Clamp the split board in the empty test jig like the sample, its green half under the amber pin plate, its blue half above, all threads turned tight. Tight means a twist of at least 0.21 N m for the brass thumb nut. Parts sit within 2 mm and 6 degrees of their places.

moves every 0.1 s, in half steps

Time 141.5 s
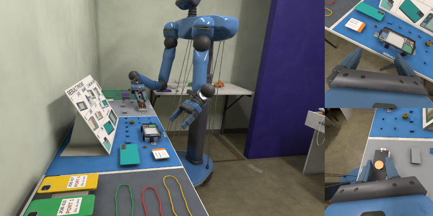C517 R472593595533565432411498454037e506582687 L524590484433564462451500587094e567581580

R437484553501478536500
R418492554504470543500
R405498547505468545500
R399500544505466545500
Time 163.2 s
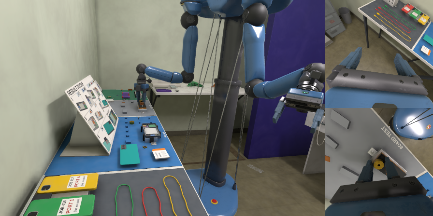C517 R470599607500600500593500464037e549550610 L607555400446564446429500571094e623546504

R500500500500390500500
R500500500500390500500
R500498500500392500500
R500498500500392500500
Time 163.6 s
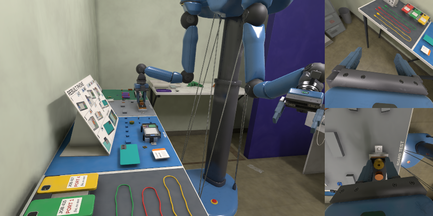C517 R470599607501600500589499545037e549550610 L607555400446564446429500571094e623546504

R500500500500398500500
R500500500500436500500
hold
hold
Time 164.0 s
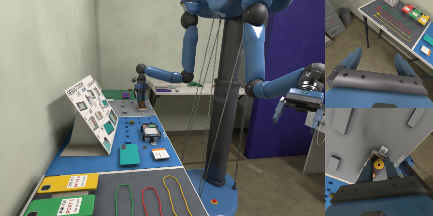C517 R470599607501600500557499582036e549550610 L607555400446564446429500571094e623546504

R501500502500500500464
hold
hold
hold
hold
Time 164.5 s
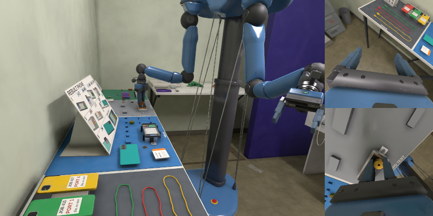C517 R470599607501600500557500582026e549550610 L607555400446564446429500571094e623546504

hold
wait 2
R500500500500544500500
R500500500500586500500
R500500500500600500500
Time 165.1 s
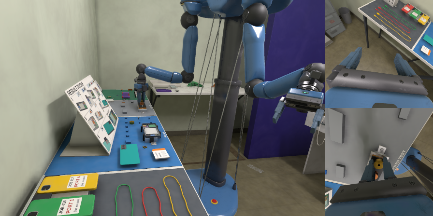C517 R470599607500600500580500559025e549550610 L607555400446564446429500571094e623546504

R500500500500602500500
R500500500500602500500
R500500500500600500500
R500500500500602500500
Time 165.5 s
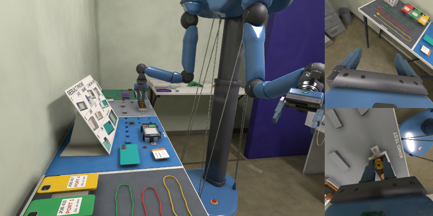C517 R470599607500600500599500486025e549550610 L607555400446564446429500571094e623546504

R500500500500602500500
R502500499500602500500
R502500499500602500500
R502500499500602500500
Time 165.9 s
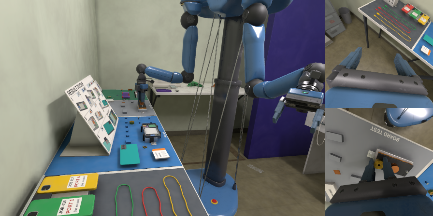C517 R470599607500600499561500420025e550550610 L607555400446564446429500571094e623546504

R502500499500600500500
R500500500500600500500
R500500500500602500500
R502500499500602500500
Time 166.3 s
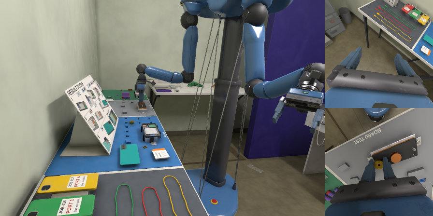C517 R470599607499600500487500401025e550550610 L607555400446564446429500571094e623546504

R502500499500602500500
R502500499499602498500
R502500499499600498500
R502500499500602500500
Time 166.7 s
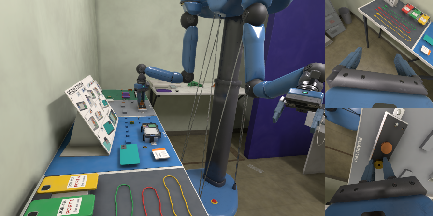C517 R470599607500600500422500438025e550550610 L607555400446564446429500571094e623546504

R502500499500602500500
R502500499500602500500
R502500499500602500500
R502500499500600500500
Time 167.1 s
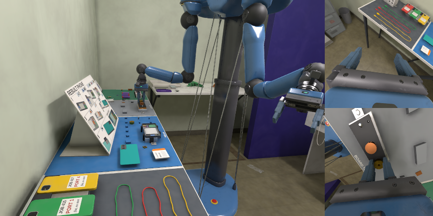C517 R470599607499600500401499511025e550550610 L607555400446564446429500571094e623546504

R500500500500600500500
R500500500500602500500
R500500500500602500500
R502500499500602500500
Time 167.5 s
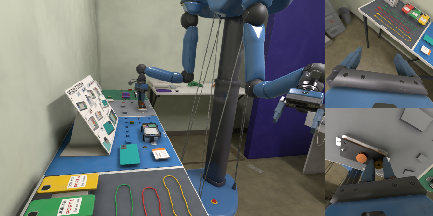C517 R470599607500600501437499578025e550550610 L607555400446564446429500571094e623546504

R502500499500594500511
R502500499500558500500
R500500500500520500500
hold
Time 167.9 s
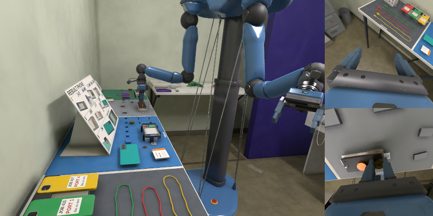C517 R470599607500600501477500597025e549550610 L607555400446564446429500571094e623546504

hold
R500500500
R500500500500492500500
R500500500500454500500
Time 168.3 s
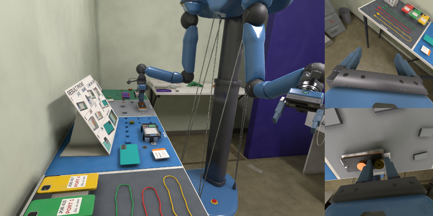C517 R470599607500600501475499597036e550550610 L607555400446564446429500571094e623546504

R500500500500412500500
R500498500500394500500
R500498500500392500500
R500500500500392500500
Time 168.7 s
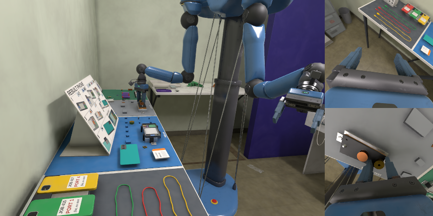C517 R470599607500600501422499563036e550550610 L607555400446564446429500571094e623546504

R501500502499390498500
R501500502499390498500
R500498500500392500500
R500498500500392500500
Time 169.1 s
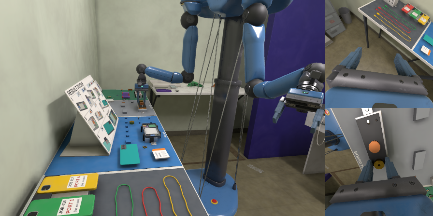C517 R470599607500600500403500475036e550550610 L607555400446564446429500571094e623546504

R500500500500390500500
R500500500500390500500
R500500500500390500500
R500500500500390500500
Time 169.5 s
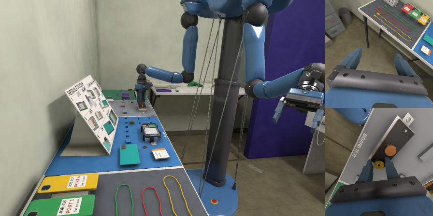C517 R470599607500600500455500411036e550550610 L607555400446564446429500571094e623546504

R500500500499392498500
R500498500499392498500
R500498500500392500500
R500500500500390500500
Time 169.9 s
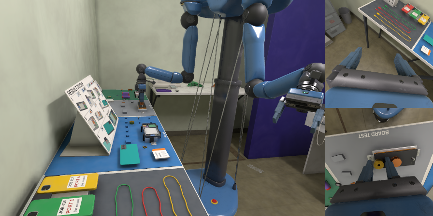C517 R470599607500600500526500403036e550550610 L607555400446564446429500571094e623546504

R500500500500390500500
R500498500500390500500
R500498500500392500500
R500500500500392500500
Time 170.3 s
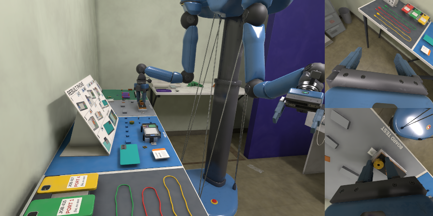C517 R470599607500600500593500464036e549550610 L607555400446564446429500571094e623546504

R500500500500390500500
R500500500500390500500
R500500500500390500500
R501498502500392500500
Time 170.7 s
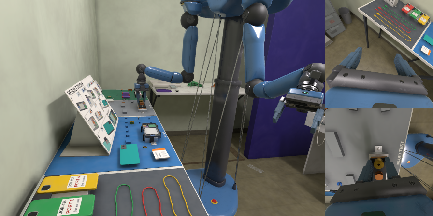C517 R470599607500600500589500545036e549550610 L607555400446564446429500571094e623546504

R501498502500400500500
R500500500500438500500
R500500500500478500500
hold
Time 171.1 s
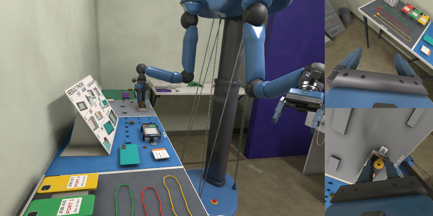C517 R470599607500600500557499582036e549550610 L607555400446564446429500571094e623546504

R500500500500500500464
R500500500
hold
hold
hold
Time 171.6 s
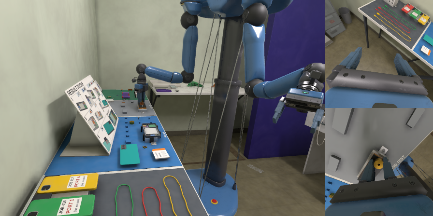C517 R470599607500600501557499582026e549550610 L607555400446564446429500571094e623546504

hold
hold
hold
R500500500500544500500
R500500500500588500500
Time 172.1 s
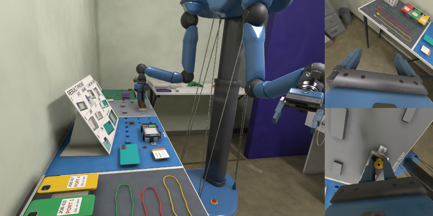C517 R470599607500600500575499567025e549550610 L607555400446564446429500571094e623546504

R500500500500600500500
R500500500500600500500
R501500502500602500500
R501500502500602500500
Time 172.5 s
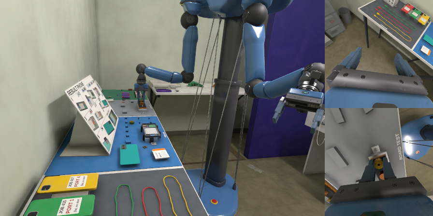C517 R470599607501600500600499495025e549550610 L607555400446564446429500571094e623546504

R501500502500602500500
R501500502500602500500
R501500502500600500500
R503500501500600500500
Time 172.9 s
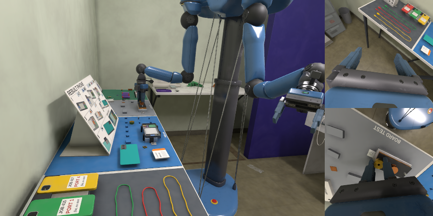C517 R470599607500600499568499427025e549550610 L607555400446564446429500571094e623546504

R503500501500602500500
R503500501500602500500
R503500501500602500500
R503500501502602499500
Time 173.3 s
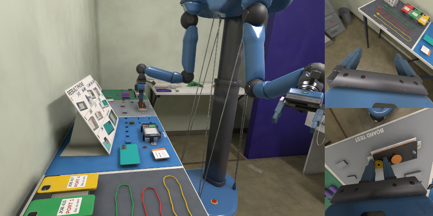C517 R470599607500600499497499400025e550550610 L607555400446564446429500571094e623546504

R503500501502602499500
R502500499500602500500
R502500499500600500500
R502500499500600500500
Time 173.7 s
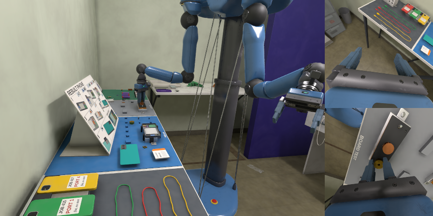C517 R470599607500600500428500431025e550550610 L607555400446564446429500571094e623546504

R502500499500602500500
R502500499500602500500
R502500499500600500500
R502500499500600500500
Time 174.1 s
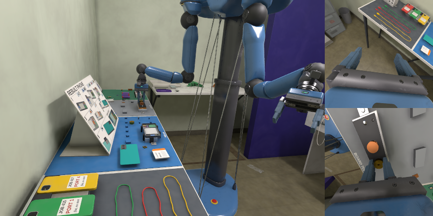C517 R470599607500600500400500501025e550550610 L607555400446564446429500571094e623546504

R502500499500602500500
R502500499500602500500
R502500499500602500500
R502500499500602500500
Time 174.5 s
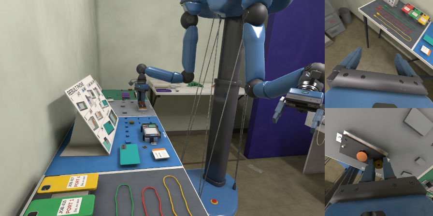C517 R470599607500600500430500571025e550550610 L607555400446564446429500571094e623546504

R500500500500602500500
R500500500500594500511
R500500500500558500500
R500500500500520500500
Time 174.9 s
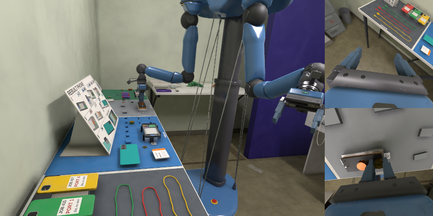C517 R470599607500600500477500597026e550550610 L607555400446564446429500571094e623546504

hold
hold
hold
R500500500500492500500
